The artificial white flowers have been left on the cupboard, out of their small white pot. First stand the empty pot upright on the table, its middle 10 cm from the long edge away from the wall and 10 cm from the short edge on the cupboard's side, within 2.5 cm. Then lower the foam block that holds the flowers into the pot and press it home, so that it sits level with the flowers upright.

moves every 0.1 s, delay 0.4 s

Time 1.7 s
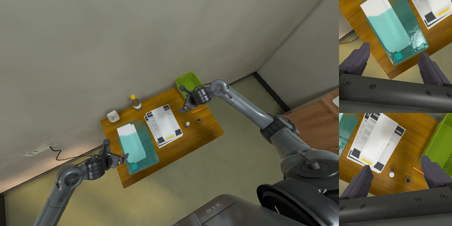C568 R522695340470592525542489590094e605634280 L430701267506594535596504473094e397629173

hold
B501501504
B503505515
B506510530
B508515545
B510518556
B512521564
B513522568
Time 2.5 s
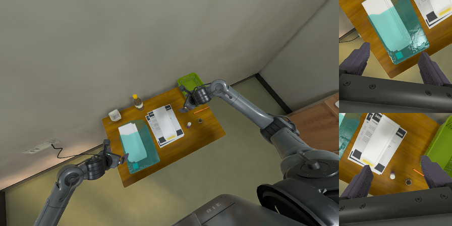C568 R522695340470592525542489590094e607634279 L430701267506594535596504473094e397629174

B513523570
B513522568
B512520562
B510517554
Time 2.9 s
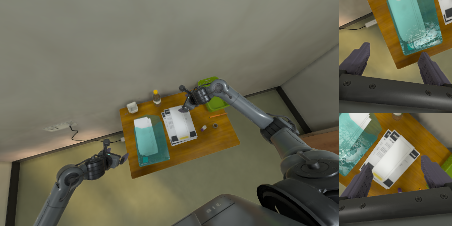C568 R522695340470592525542489590094e609634278 L430701267506594535596504473094e398629176

B507514542
B505510529
B503504514
hold
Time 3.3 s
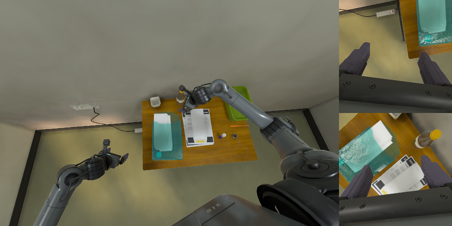C568 R522695340470592525542489590094e605634280 L429701267506594535596504473094e397629173

hold
hold
hold
hold
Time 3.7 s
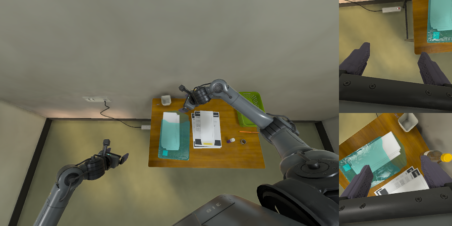C568 R522695339470592525542489590094e605634280 L429701267506594535596504472094e397629173

R496499506501504501500 L501492504502501499500
R491497512502508503500 L503483510504502498500
R486495517504511505500 L504473516506503497500
R485495521505514505500 L507466520508505495500
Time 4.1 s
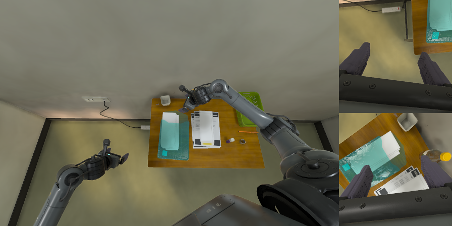C568 R522695340470592525542489590094e605634280 L430701267506594535596504473094e397629173

R483495522505515505500 L507460523510506494500
R482494523505515506500 L507456525511505494500
R483493523505515506500 L508455525511505494500
R484494522505516506500e486507499 L509455525511506494500
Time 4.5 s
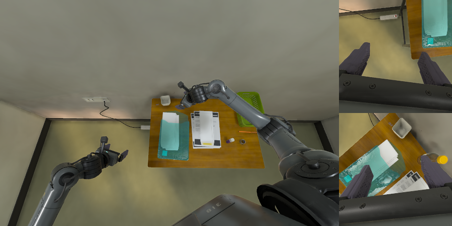C568 R518694345469589533554488583094e603636280 L431692272511590541595502469094e396627173

R484494522505516506500e486505500 L508455525511506494500
R483494521505515506500e486502505 L508455525511506494500
R484494523506515506500e485500508 L508455526512506494500
R484494522505515505500 L508455525512506494500
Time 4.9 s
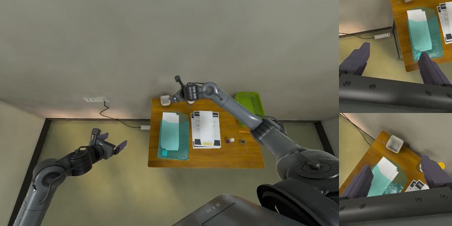C568 R510691356471584546573488567094e597638281 L435673283523581554592500461094e393624176

R484494521505515505500 L508455524511505494500
R484494522506515506500 L507456524510505495500e501500517
R486494522505515506500 L506462520509505495500e502501516
R486494521505515506500 L505470516507504496500
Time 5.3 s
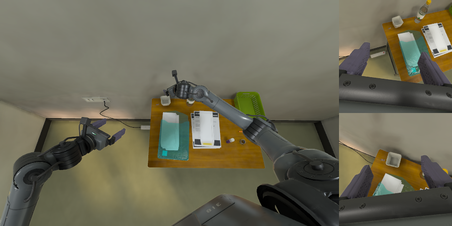C568 R504689364476579557586491550094e590640282 L438655293533570563589499454094e391622181

R487495517504512505500 L502483509504502498500
R491495513503509503500
R496498507502505501500
hold
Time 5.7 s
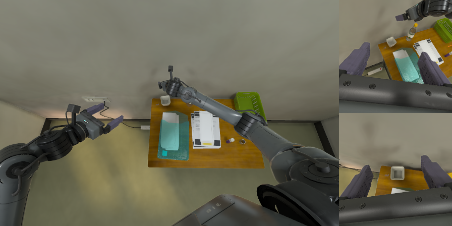C568 R496686375485572568597497525094e581638288 L441635304545555570584500446094e391622188

hold
hold
hold
R500502500 L500502500
